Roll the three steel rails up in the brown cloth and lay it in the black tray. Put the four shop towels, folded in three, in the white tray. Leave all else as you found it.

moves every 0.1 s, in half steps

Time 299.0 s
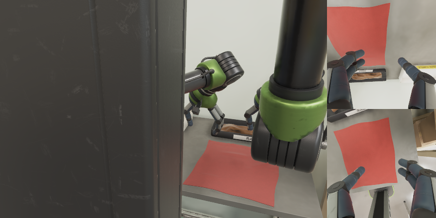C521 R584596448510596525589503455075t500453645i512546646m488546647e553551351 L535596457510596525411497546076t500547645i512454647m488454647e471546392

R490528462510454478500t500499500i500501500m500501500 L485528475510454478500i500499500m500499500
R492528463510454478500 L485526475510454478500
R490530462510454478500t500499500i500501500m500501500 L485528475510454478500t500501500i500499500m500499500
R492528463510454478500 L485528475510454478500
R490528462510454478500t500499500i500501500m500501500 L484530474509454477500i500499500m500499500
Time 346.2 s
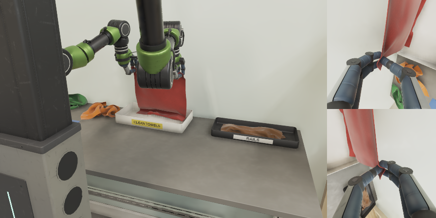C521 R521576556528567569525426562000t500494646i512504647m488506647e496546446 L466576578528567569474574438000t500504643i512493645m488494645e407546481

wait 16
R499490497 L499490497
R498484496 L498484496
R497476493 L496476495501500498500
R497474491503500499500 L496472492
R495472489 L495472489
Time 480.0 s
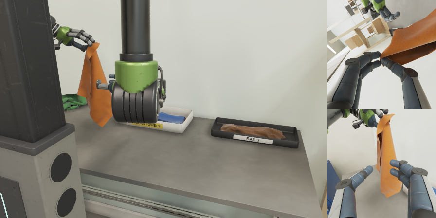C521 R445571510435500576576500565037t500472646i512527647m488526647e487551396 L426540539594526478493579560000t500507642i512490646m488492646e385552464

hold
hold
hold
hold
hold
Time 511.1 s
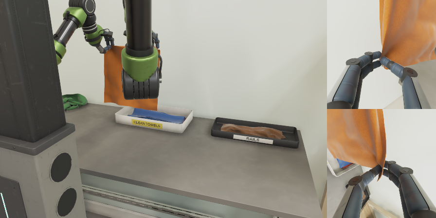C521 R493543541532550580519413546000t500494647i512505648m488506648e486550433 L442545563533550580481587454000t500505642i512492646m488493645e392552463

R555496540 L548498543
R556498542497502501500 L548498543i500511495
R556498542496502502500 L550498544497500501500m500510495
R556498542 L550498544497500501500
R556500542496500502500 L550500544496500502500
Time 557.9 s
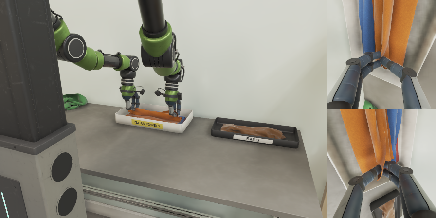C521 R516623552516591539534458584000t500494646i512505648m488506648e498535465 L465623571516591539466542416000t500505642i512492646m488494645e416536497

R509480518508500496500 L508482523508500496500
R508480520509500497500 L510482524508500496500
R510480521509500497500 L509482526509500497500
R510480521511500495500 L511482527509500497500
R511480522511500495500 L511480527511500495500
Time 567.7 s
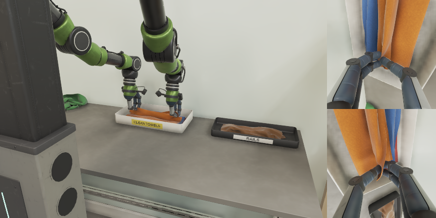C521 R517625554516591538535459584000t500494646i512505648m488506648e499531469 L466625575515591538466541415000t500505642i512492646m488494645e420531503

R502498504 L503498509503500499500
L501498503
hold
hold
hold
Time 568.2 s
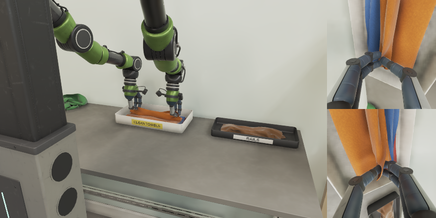C521 R517625555516591538534458584000t500494646i512505648m488506648e500530471 L467625577515591539466542416000t500505642i512492646m488494645e421529504

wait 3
Rt500517491 Lm500510496
Rt500512493i500490495m500490495 Lt500496498i500506497m500505498
Rt500499498i500502498m500501498 Lt500504501i500500499m500498500
Rt500498499i500502499m500501499 L498496496t500510503i500494501m500493501
R499496494t500489500i500512500m500510500 L497496493498500499500t500513503i500492501m500490501
Rt500493500i500507500m500506500 L496496492t500509502m500492501
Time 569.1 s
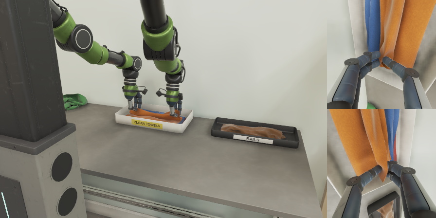C521 R517625555516591538534458584000t500492645i512507646m488507646e500531471 L467625577515591539466542416004t500511644i512489646m488490646e421529504

R499494494t500489500i500511500m500510500 L496496492t500507501i500494501m500493501
Rt500497500i500503500m500503500 L496494492i500495500m500495500
R499494494t500493500i500507500m500507500 L496494492t500505500i500495500m500495500
R497494493499500502500 L495494489499500502500t500503500
R496492492 L495492489
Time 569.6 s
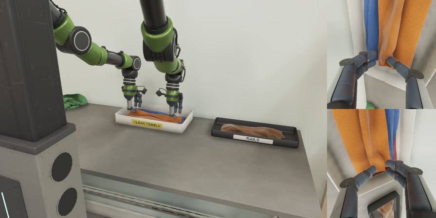C521 R517624554516591538534458584023t500479645i512519647m488519647e499531470 L466624575516591538466541416024t500522645i512480647m488480646e420531503

R497490491m500503500 L496490488497500501500t500501500m500498500
R495488489497500501500i500501500 L495488487497500501500i500499500m500499500
R494484484 L493484485497500501500
R493480483496500502500 L493482483
R492478480t500499500i500501500 L493478483497500501500t500501500
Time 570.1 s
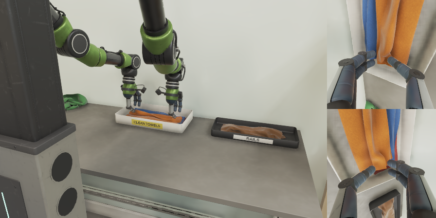C521 R516622553515592537535460585027t500478645i512521647m488522647e499534467 L465622573515592536465539415027t500522645i512479647m488479647e418533500

R492476480 L492476480497500501500
R492476477497500501500 L490474479
R492474480500500500500 L492474480500500500500
R490474479503500499500 L490474479503500499500
R490472479507500497500 L492472477506500499500
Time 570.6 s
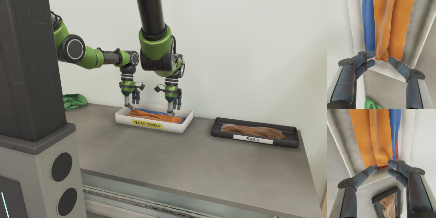C521 R515618549515592536535461585028t500477645i512522647m488522647e498538461 L464618570515592536465539415028t500523646i512478647m488479647e415537495

R488470475507500497500 L489470473507500497500
R489468473508500496500 L489466473509500497500
R489466470508500496500m500501500 L488466472509500497500i500499500m500499500
R487466469511500495500 L487466469511500495500
R485466465513500495500 L485466465513500495500
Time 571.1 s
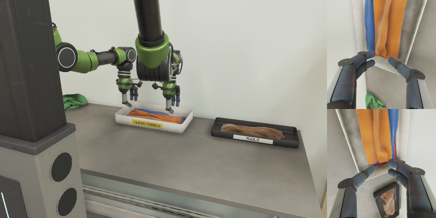C521 R513612544517590541534456583028t500477645i512522647m488522647e495543451 L462612565517590541466544417028t500523646i512478647m488478647e410543487

R485464463516500494500 L485464463515500493500
R482462459516500494500t500499500i500501500 L482462459516500494500t500501500i500499500m500499500
R482460456516500494500 L482460456516500494500
R482462456515500493500 L480462455516500494500
R485472465 L485472465
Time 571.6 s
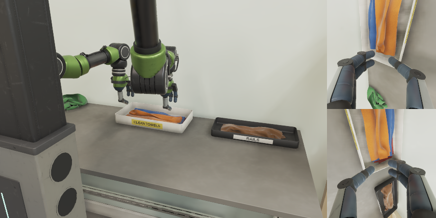C521 R510605537520584550532446578030t500476645i512523647m488523647e492549437 L459605558520585549468553422030t500524646i512477647m488477647e402548474

R490484479507500497500
R497492491
hold
hold
hold
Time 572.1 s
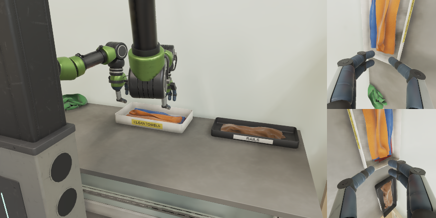C521 R509603535521583552532444576030t500476645i512523647m488523647e492550433 L458603556521583552469556423030t500524646i512477647m488477647e400549471

B501500500
B507500500
B519500500
B532500500
B541500500
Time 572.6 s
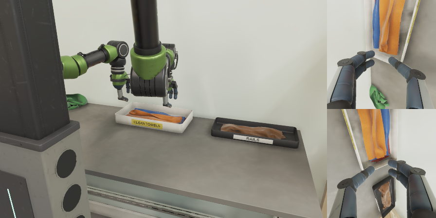C521 R511602540521582553531443576030t500476645i512523647m488523647e494550440 L460602561521583552469556424030t500524646i512477647m488477647e403549478

L505506511 B544500500
B541500500
B533500500
R494492488501500498500 B520500500
hold
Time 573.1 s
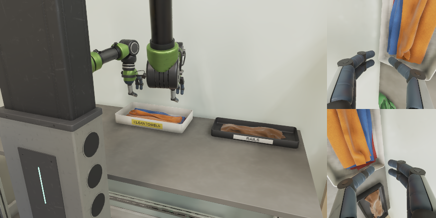C521 R520604560521583552532444577030t500476645i512523647m488523647e501550457 L469604581521583551468555423030t500524646i512477647m488477647e409550495

hold
R497496491
hold
hold
hold
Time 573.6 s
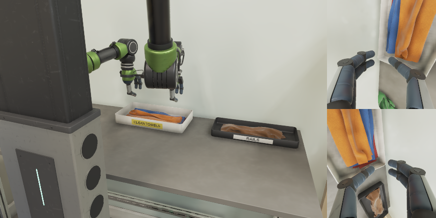C521 R518602557521582552531443576030t500476645i512523647m488523647e501550457 L467602578521583552469556423030t500524646i512477647m488477647e410549495

hold
hold
hold
hold
hold
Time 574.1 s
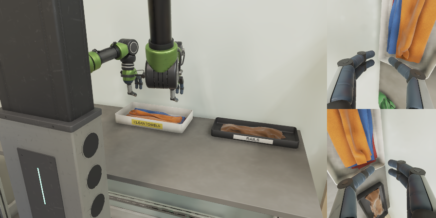C521 R519603558521583552531444576030t500476645i512523647m488523647e501550457 L468603579521583552469556423030t500524646i512477647m488477647e410550495

hold
hold
hold
R498498499499508502500t500501500
R497498498497516505500i500499500m500499500
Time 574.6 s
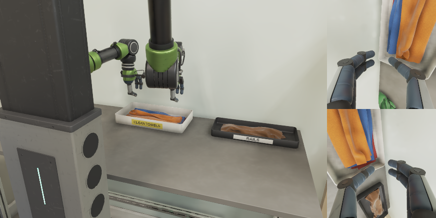C521 R519603559522583552532444576030t500476645i512523647m488523647e501550457 L468603579521583552469556423030t500524646i512477647m488477647e410550495

R496500499493522507500
R496500502492526509500
R497502505492528509500t500501500
R495502504492530509500
R495502504492532509500t500504499i500497499m500497499
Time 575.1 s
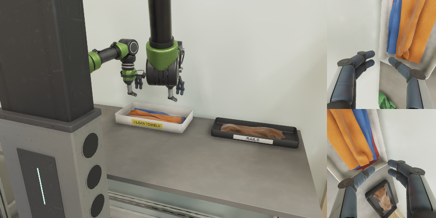C521 R518603559525586545545449573028t500477645i512522647m488522647e502548461 L468603579521583552469556423030t500524646i512477647m488477647e410550495

R494502501490534510500t500501500i500499500m500499500
R496502502490534510500t500503499i500497499m500497499
R495502504489536512500t500499500i500501500m500501500
R495504504489538512500t500502500i500498500m500498500
R495504507489538512500t500500501i500499501m500500501
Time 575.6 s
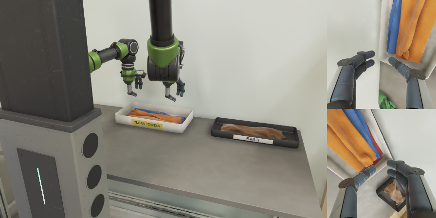C521 R518604560528591532566458562023t500479645i512520646m488520646e502546467 L468603579521583552469556423030t500524646i512477647m488477647e410550495

R494506505488540514500t500502500i500499500m500499500
R494506505488540514500t500500501i500499500m500499500
R495506504488542514500
R494506505488542514500t500501500m500500501
R494506505488542514500i500499500m500499500
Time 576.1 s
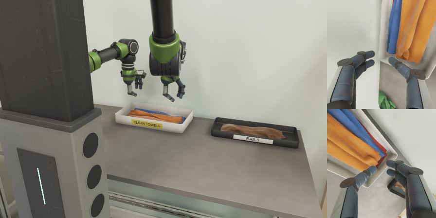C521 R517606561527595517584469544021t500480646i512519646m488519647e504544474 L468603579521583552469556423030t500524646i512477647m488477647e410550495

R494506505491544513500i500501500m500499500
R492506504493546510500t500504499i500498500m500497499
R492508504497548508500t500501500m500498500
R492508504499548504500t500502499m500498499
R491510503501550506500t500500501i500498500m500499500
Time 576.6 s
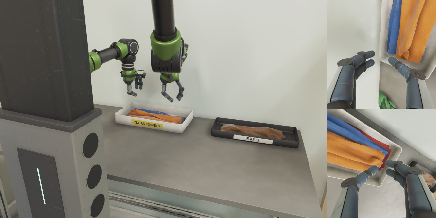C521 R515608562523597504595476518017t500483645i512517646m488517646e505542477 L468603579521583552469556423030t500524646i512477647m488477647e410550495

R491510503502550504500t500502500m500499500
R491510503502550504500t500501500i500498500m500499500
R491512503502550504500t500502499
R489512505502550504500t500501500i500498500m500498500
R489512505502550504500t500502500m500499500
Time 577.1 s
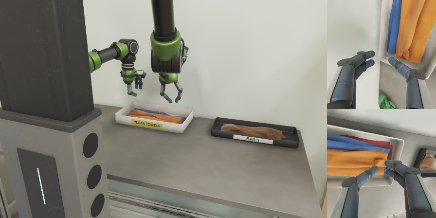C521 R514610563521598498597479485013t500485645i512515646m488515646e505542476 L468603579521583552469556423030t500524646i512477647m488477647e410550495

R489512505501550503500t500501501m500498501
R491514503501550503500t500502500i500498500m500499500
R491514503501550503500t500501500m500498500
R491516503502548504500t500503499m500498499
R491516503502548504500t500499500i500501500m500501500
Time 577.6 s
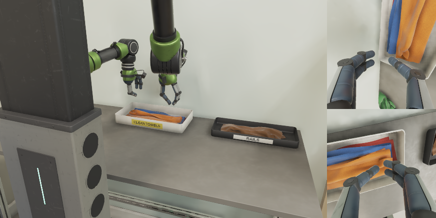C521 R512613564517598491587481454009t500487645i512513646m488513646e504543476 L468603579521583552469556423030t500524646i512477647m488477647e410550495

R491516503502548504500t500503499i500498499m500498499
R491516503502548501500t500500501i500499500m500498500
R491516503500546500500t500502500m500499500
R491518503498544499500t500500501i500499501m500499501
R492518504497542498500t500502499i500499500m500499500
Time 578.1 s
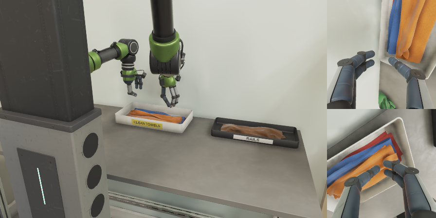C521 R510616565513598486569482430006t500489645i512512646m488512646e504543475 L468603579521583552469556423030t500524646i512477647m488477647e410550495

R492518504497542498500t500504498i500497499m500497499
R493520503497542498500t500501500i500499500m500499500
R493520503497540498500t500503499i500497499m500498499
R493520503497540498500t500499500i500500501m500501500
R493520503497538498500t500502499i500498499m500498499
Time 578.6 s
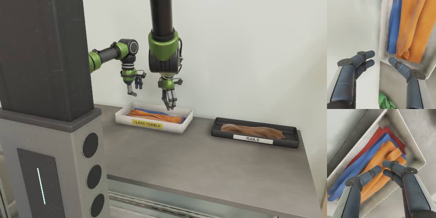C521 R509621566509598481547478414001t500491644i512509646m488510646e503542477 L468603579521583552469556423030t500524646i512477647m488477647e410550495

R493520503497536498500t500502502i500496501m500497501
R493520503497534498500m500497501
R494520501497532498500t500502501i500496501m500497501
R494520501497532498500t500501500i500499500m500499500
R494518501497530498500t500505498i500496498m500497499
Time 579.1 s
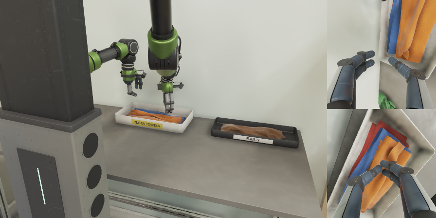C521 R508625566505597476525476406000t500493646i512505647m488507647e502541480 L468603579521583552469556423030t500524646i512477647m488477647e410550495

R494516501497528498500t500506497i500495497m500496498
Ri500496498
R498506499t500502499i500498499m500499499
Rm500499500
hold
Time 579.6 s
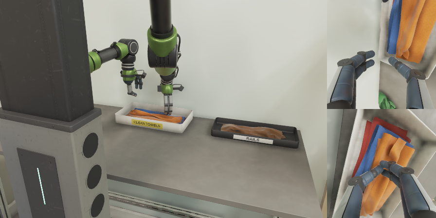C521 R507627567503597474514474404000t500496645i512504646m488506646e502539483 L468603579521583552469556423030t500524646i512477647m488477647e410550495

R499498497
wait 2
R499500497t500500499i500499500m500500499
R499502494t500496500i500503500m500502500
R500504493501502498500t500492501i500507501m500506501
R500506490t500494501i500506500m500505501
R501506491t500493501i500507501m500506501
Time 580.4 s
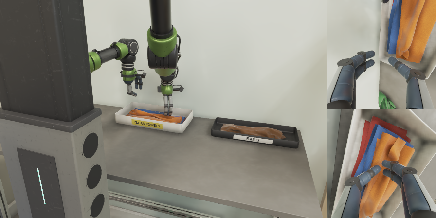C521 R507628566504597474513474404004t500489645i512510646m488510647e501540482 L468603579521583552469556423030t500524646i512477647m488477647e410550495

R501506491i500505500m500504500
Rm500503500
hold
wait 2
R499500497
R499502497
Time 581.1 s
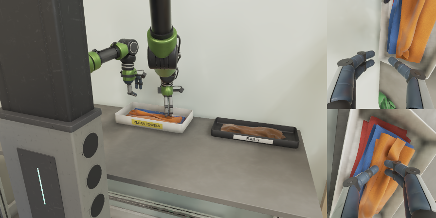C521 R507629565504597474513474404012t500485646i512514647m488514647e501540481 L468603579521583552469556423030t500524646i512477647m488477647e410550495

hold
R499504497
R499504497
R499506497
hold
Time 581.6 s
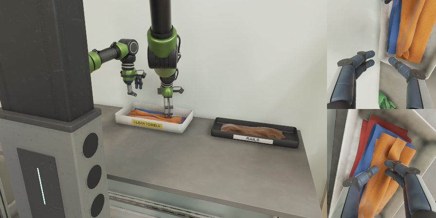C521 R507630565504597474513474404012t500485646i512514647m488514647e501540482 L468603579521583552469556423030t500524646i512477647m488477647e410550495

R498504499
R498504499
R499504497
R499504497
R499506497
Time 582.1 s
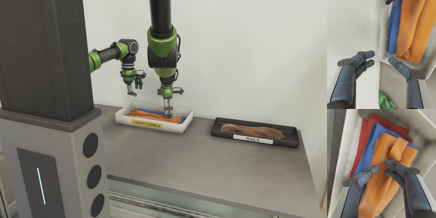C521 R507631565504597474513474404012t500485646i512514647m488514647e502540482 L468603579521583552469556423030t500524646i512477647m488477647e410550495

hold
R499506497
hold
R499506497
R499506497t500499500
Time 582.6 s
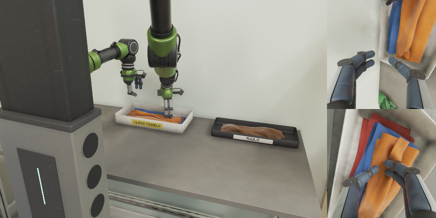C521 R507632565504597475513474404011t500486645i512514647m488514647e502539483 L468603579521583552469556423030t500524646i512477647m488477647e410550495

R499498497
hold
hold
Rt500498501
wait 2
R501500496506500502500t500496501i500502500m500502500
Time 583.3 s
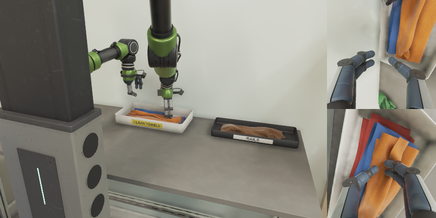C521 R507632565504597475513474404012t500485645i512514647m488514647e502539483 L468603579521583552469556423030t500524646i512477647m488477647e410550495

R500500493510498502500t500494500i500504500m500504500
R502500490512498504500t500493500
R501500488513498502500t500493500i500503500m500504500
R501500488510500502500t500493501i500503500m500503500
R500500490509500501500t500492501i500504500m500504500
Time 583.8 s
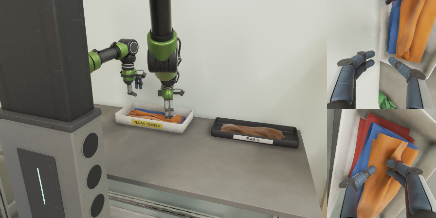C521 R507632564503598481514481403023t500478645i512519647m488519647e502543476 L468603579521583552469556423030t500524646i512477647m488477647e410550495

R500500493509500501500
R500500490507500500500t500493500i500504500m500505500
R501500491507500500500t500494500
R501500491506500502500t500493500i500504500m500504500
R501500491m500503500
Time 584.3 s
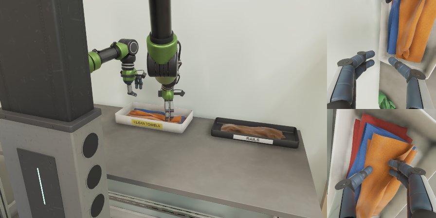C521 R508632563502599486514486402035t500471645i512524647m488524647e502545472 L468603579521583552469556423030t500524646i512477647m488477647e410550495

R501500491504500501500t500494500i500504500m500504500
R500500493
R500500490504500501500t500495500i500504500m500504500
R500500490
R500500490t500495501i500504500m500504500
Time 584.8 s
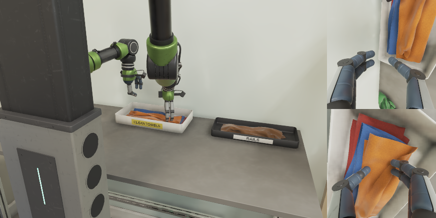C521 R508632561501599489514489402045t500466645i512528647m488528647e501546469 L468603579521583552469556423030t500524646i512477647m488477647e410550495

R500500493503500499500
R500500493t500498501
R500500493
Ri500501500m500501500
Ri500499500m500499500
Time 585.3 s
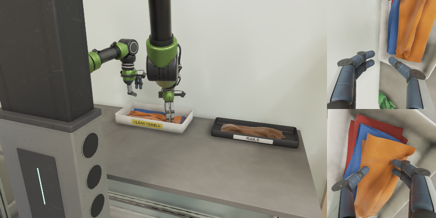C521 R508632560501600490514490401051t500463646i512531647m488531647e501547467 L468603579521583552469556423030t500524646i512477647m488477647e410550495

Rt500505499i500496499m500496499
Rt500507499i500495499m500495499
hold
Rt500504499i500497500m500497500
hold
Rt500501500
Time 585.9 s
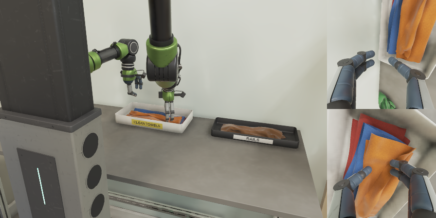C521 R508632560502599490514490401039t500470645i512526646m488526646e501547467 L468603579521583552469556423030t500524646i512477647m488477647e410550495

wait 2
R499500497502500501500
R501500496504500501500t500499500i500502500m500502500
R500500493506500502500t500495501i500507501m500507501
R501500491506500502500t500497501
R501500491t500492500i500510500m500510500
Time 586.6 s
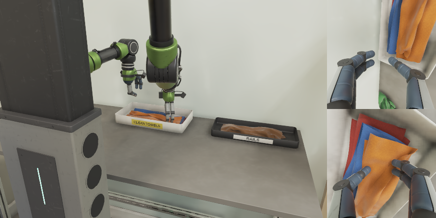C521 R508632559501600493514493401047t500467646i512531647m488531647e501547465 L468603579521583552469556423030t500524646i512477647m488477647e410550495

R501500491504500501500t500495500i500504500m500504500
R498502492504500501500t500490500i500507500m500507500
R498502492504500501500t500493500i500504500m500504500
R498500492504500501500t500490500i500506500m500506500
R501500491
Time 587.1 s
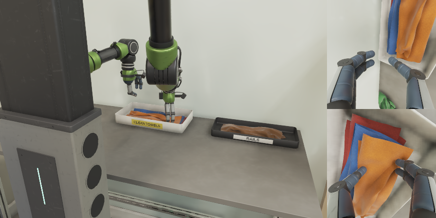C521 R508633558500600496514496401067t500456645i512540647m488540647e501548462 L468603579521583552469556423030t500524646i512477647m488477647e410550495

R501500491504500501500t500492500i500505500m500505500
R501500491t500492500i500506500m500505500
R501500491m500505500
R500500493503500499500
Ri500499500m500499500
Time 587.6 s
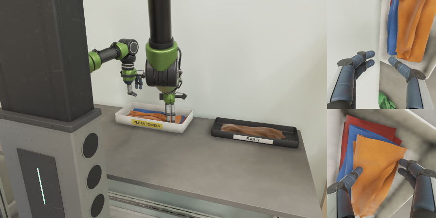C521 R508633557500600498514498401081t500448645i512545647m488546647e501549459 L468603579521583552469556423030t500524646i512477647m488477647e410550495

Rt500505500i500496500m500495500
Rt500508500i500494500m500494500
hold
Rt500506500i500496500m500496500
Ri500497500m500496500
Ri500497500
